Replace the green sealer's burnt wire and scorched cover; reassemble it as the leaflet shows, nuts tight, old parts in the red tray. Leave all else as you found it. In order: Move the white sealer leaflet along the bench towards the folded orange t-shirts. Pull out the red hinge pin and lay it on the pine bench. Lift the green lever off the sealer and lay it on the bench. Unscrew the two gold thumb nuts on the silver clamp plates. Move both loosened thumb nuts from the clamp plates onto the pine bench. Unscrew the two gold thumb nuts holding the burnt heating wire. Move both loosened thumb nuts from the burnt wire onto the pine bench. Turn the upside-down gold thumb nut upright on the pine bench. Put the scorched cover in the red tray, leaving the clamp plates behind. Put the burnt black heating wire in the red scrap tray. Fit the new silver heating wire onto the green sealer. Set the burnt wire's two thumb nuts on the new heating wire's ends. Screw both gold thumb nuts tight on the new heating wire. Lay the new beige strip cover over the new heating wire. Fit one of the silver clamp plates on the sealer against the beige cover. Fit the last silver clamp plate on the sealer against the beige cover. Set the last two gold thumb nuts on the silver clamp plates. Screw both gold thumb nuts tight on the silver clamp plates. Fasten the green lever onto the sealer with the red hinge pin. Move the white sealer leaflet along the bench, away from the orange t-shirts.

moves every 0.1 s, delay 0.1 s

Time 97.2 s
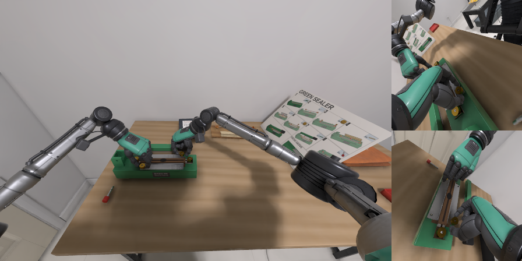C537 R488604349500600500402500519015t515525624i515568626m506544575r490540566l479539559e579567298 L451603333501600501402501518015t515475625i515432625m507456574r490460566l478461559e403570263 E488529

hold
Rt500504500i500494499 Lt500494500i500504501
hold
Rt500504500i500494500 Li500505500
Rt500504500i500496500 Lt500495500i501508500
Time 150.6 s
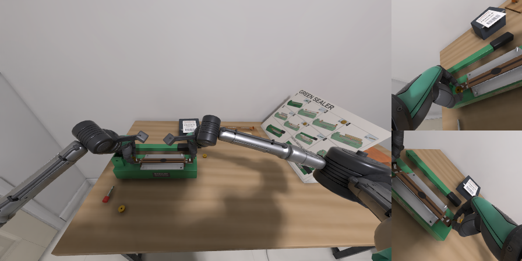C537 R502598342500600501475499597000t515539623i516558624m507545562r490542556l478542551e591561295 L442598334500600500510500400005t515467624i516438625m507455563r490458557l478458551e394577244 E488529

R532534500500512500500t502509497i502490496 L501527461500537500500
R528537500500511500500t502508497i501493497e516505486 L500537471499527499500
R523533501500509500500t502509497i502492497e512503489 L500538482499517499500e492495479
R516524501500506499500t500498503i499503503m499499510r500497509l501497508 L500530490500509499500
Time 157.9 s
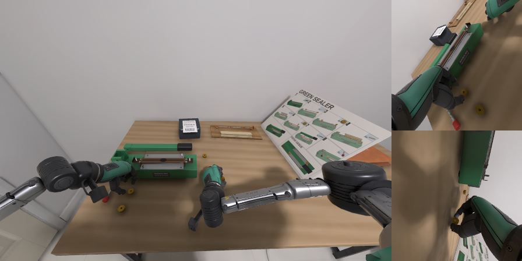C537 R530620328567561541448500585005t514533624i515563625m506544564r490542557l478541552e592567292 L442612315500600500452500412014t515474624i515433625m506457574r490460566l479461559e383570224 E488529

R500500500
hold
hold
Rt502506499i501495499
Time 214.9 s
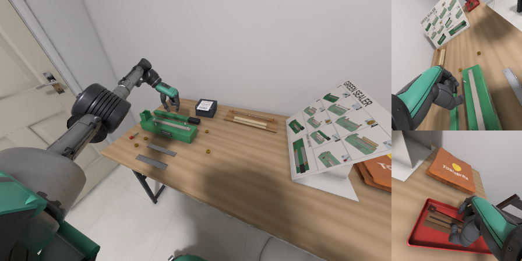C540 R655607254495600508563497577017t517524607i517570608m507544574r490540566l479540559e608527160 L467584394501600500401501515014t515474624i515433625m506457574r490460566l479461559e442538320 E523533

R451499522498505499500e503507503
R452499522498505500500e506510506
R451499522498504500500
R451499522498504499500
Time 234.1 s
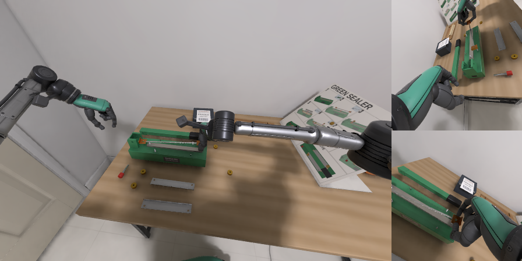C541 R507595341481598506505495600009t516530607i518563608m507545563r490543556l478542551e600547295 L412586355501600500407501464014t515474624i515433625m506457574r490460566l479461559e402554267 E490533

B505513480
hold
hold
hold
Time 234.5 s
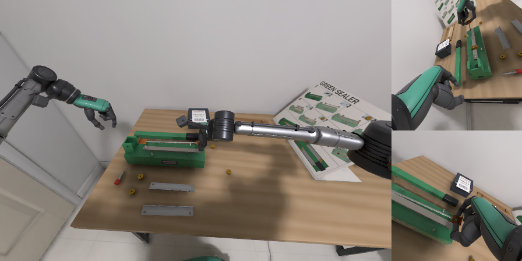C541 R507595340481598506505495600009t516530607i518563608m507545563r490543556l478542551e599547293 L412586355501600500407500464014t515474624i515433625m506457574r490460566l479461559e400554270 E490533

hold
hold
hold
hold
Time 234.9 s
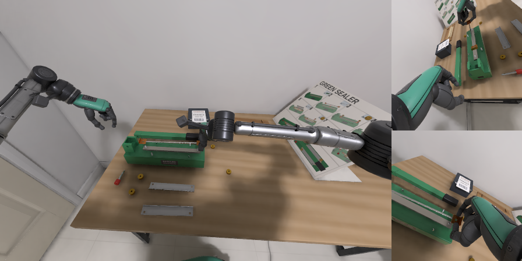C541 R507595340481598505505495600009t516530607i518563608m507545563r490543556l478542551e599547293 L412586355501600500407500464014t515474624i515433625m506457574r490460566l479461559e401554269 E490533

R500504499
R498509500
R498511500
R498509501500501500500
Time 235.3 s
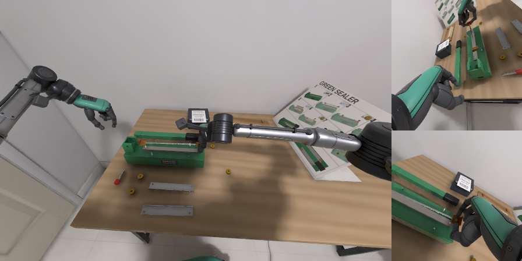C541 R506597341481598505505495600009t516530607i518563608m507545563r490543556l478542551e598547293 L412585355501600500407500464014t515474624i515433625m506457574r490460566l479461559e400554270 E490533

R499506500
hold
hold
hold
Rt501505497i501494498
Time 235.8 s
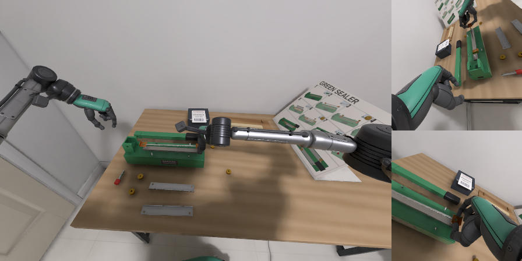C541 R506599341481598506506495600009t516530607i518563608m507545563r490543556l478542551e598549294 L412585355501600500407500464014t515474624i515433625m506457574r490460566l479461559e400554270 E490533

hold
hold
R499500500499501499500
R499501500498502498500
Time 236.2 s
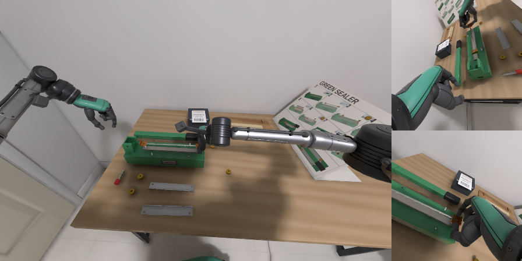C541 R506599341481598506506496600009t517530606i518563609m507545563r490543556l478542551e598549293 L412585355501600500407500464014t515474624i515433625m506457574r490460566l479461559e400554270 E490533

R498502500497503498500
R499502500497503498500
R499501500497503497500
R499501500
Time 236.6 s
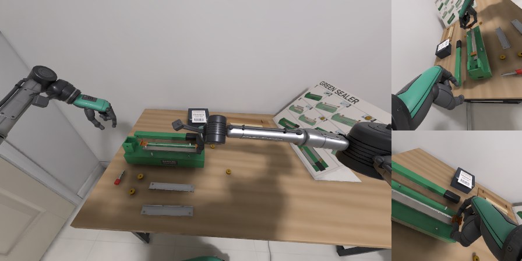C541 R505600341484599502510499600009t517530606i518563609m507545563r490543556l478542551e595549295 L412585355501600500407500464014t515474624i515433625m506457574r490460566l479461559e400554269 E490533

R500501500498501499500
R500501500499501499500
hold
hold
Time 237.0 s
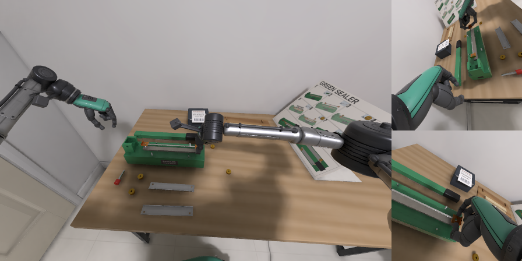C541 R505601341486599500512501599009t517530606i518563609m507545563r490543556l478542551e593549296 L412585355501600500407500464014t515474624i515433625m506457574r490460566l479461559e400554270 E490533

hold
R500499499501500500500
R500498498502499500500
hold
hold
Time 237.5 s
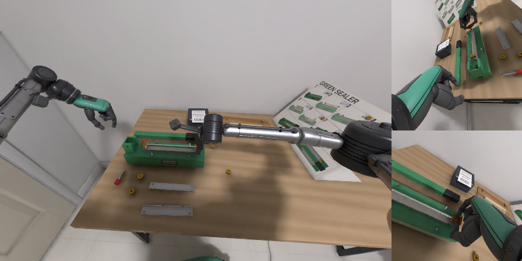C541 R505600340486599502511500599009t517530606i518563609m507545563r490543556l478542551e593549296 L412585355501600500407500464014t515474624i515433625m506457574r490460566l479461559e400554269 E490533

R500500500501500499500
hold
R499500500500500500500
hold
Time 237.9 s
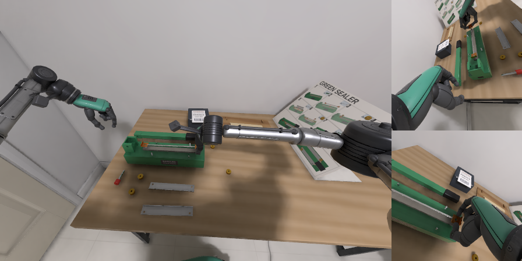C541 R505600340487599503511498599009t517530606i518563609m507545563r490543556l478542551e593549296 L412585355501600500407500464014t515474624i515433625m506457574r490460566l479461559e400554270 E490533

hold
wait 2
R501500500501500501500
hold
R501501500501499500500
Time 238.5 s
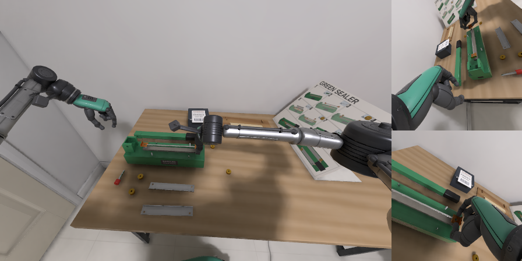C541 R505601340486599503511498599009t517530606i518563609m507545563r490543556l478542551e594549296 L412585355501600500407500464014t515474624i515433625m506457574r490460566l479461559e400554269 E490533

R500502500501499500500
R500503499
R500503499
R500503500
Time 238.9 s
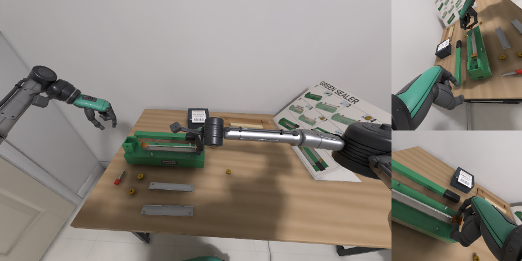C541 R505601340486599504510497599009t517530606i518563609m507545563r490543556l478542551e594550296 L412585355501600500407500464014t515474624i515433625m506457574r490460566l479461559e400554270 E490533

R500503500
R500503500t500504497i501493496
R500503500
R500505500500500501500
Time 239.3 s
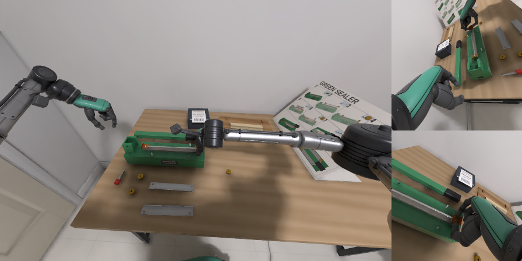C541 R505603340486599504510497599009t517530606i518563609m507545563r490543556l478542551e594550296 L412585355501600500407500464014t515474624i515433625m506457574r490460566l479461559e400554270 E490533

R500506500
R501505500500500502500
R500503499
hold
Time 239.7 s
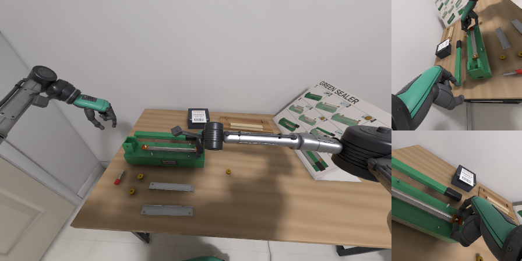C541 R505605341485599504510498599009t517530606i518563608m507545563r490543556l478542551e594551295 L412585355501600500407500464014t515474624i515433625m506457574r490460566l479461559e400554270 E490533

R500500500
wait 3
Rt500502499i501496499
Rt501500500i500499500
Rt500499500i500501500
